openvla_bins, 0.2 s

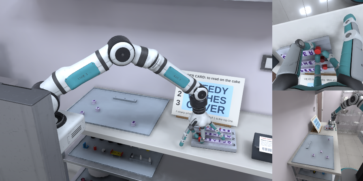R 310 229 1366, 14 89 42, -5 -42 91, 31, tips 0 -24 146, 99 -32 140, 13 19 146, -14 19 146, -99 -32 140. Base. Camera 860, -2 -89 -45

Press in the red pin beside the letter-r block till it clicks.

128 126 127 128 128 128 54 128 128 128 132 127 125 128 128 128 128 128 128 123 126 123 128 128 128
